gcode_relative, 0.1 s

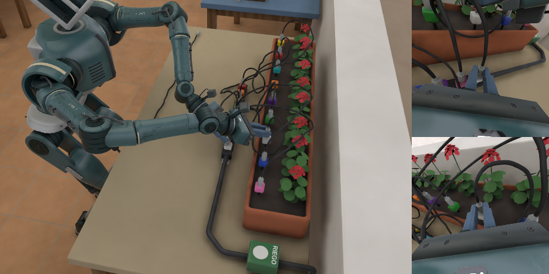R 729 -196 154, 79 42 -44, 47 -88 0, 13. L 605 -161 70, 78 -42 -46, -47 -88 0, 13. Base. Camera 735 -1097 1000, -15 70 -70, 98 21 0

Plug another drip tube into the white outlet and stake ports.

T1 G91 G1 X0.3 Y0.0 Z-0.6 A0.0 B0.0 C0.0 S0.3
T2 G91 G1 X0.0 Y0.0 Z0.0 A0.0 B0.0 C0.0 S0.2
